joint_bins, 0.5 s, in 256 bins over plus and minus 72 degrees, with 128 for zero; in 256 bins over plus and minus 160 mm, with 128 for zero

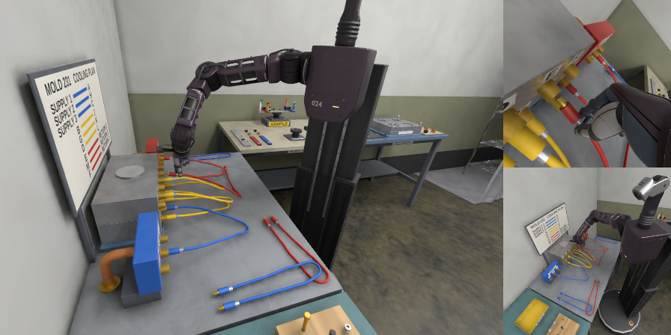R joints 71 68 -114 86 -113 75 -27, 356 -464 110, 5 10 -99, -54 -84 -11, 5, tips 13 27 106, 22 44 106, 5 44 106, -8 36 47, -18 35 43. Torso joints 841. Base. Camera 909 234 572, -76 -49 -44, -57 82 7

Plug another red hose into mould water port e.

128 126 129 123 129 127 125 0 128 128 128 128 128 128 128 128 128 128 128 128 128 128 128 128 128 128 128
